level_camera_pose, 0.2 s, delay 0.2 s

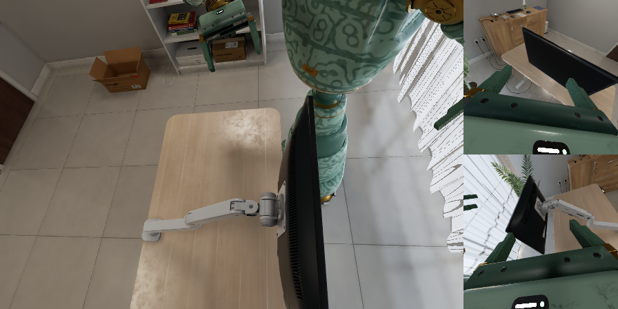R -75 420 482, 18 39 -90, -98 17 -12, 110. L 318 407 188, -78 42 -47, -48 10 87, 110. Camera 1769, -17 87 46, 98 19 0
R481605371518539410402517488110 L580602297422542453452510587110

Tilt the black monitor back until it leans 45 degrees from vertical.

R484605367515542411402515490110
